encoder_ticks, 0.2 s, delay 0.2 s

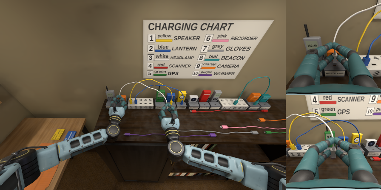R joints 30 42 -75 114 127 69 8, 535 -128 109, 100 0 0, 0 -100 0, 0, tips 19 -3 131, 19 6 132, -19 13 131, -19 -14 130. L joints 40 36 -77 92 127 59 19, 626 143 84, 100 0 2, 0 -100 -1, 0, tips 19 2 131, 19 -7 132, -19 -6 130, -19 16 130. Torso joints 871. Base. Head 0 43. Camera 137 0 576, 73 0 -68, 0 -100 0
2394,2529,1196,3345,3497,2837,2141,0,19,-3,131,19,6,132,-19,13,131,-19,-14,130,2503,2453,1174,3089,3498,2714,2261,0,19,2,131,19,-7,132,-19,-6,130,-19,16,130,871,0,0,2048,2049,2537

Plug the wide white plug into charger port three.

2393,2528,1196,3344,3496,2836,2142,0,19,25,111,19,-36,96,-19,-27,101,-19,25,103,2500,2453,1173,3087,3494,2714,2265,0,19,-27,110,19,35,98,-19,30,101,-19,-22,105,871,0,0,2048,2050,2537
